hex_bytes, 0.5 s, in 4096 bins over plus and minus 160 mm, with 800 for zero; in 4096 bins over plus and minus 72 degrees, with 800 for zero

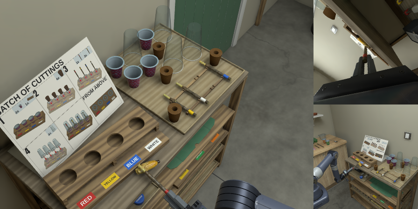R 50 1133 495, -72 -22 66, -48 84 -24, 12. Base. Camera 1139, 1 79 61, 100 -1 0

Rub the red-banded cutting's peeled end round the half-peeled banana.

8077FB81F8057FA163FFF800800800
